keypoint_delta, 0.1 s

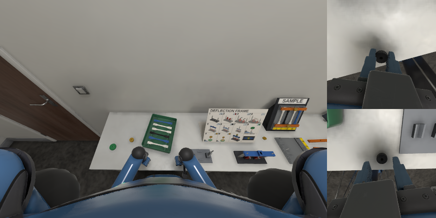R 122 848 149, 0 100 0, 99 0 15, 45. L -135 860 159, 0 100 0, 86 -1 -51, 24. Base. Head 0 54. Camera 897, 0 81 59, 100 0 0

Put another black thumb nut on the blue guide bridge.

R500512499501500495499500505 L500500500480500512521500488 B500500500
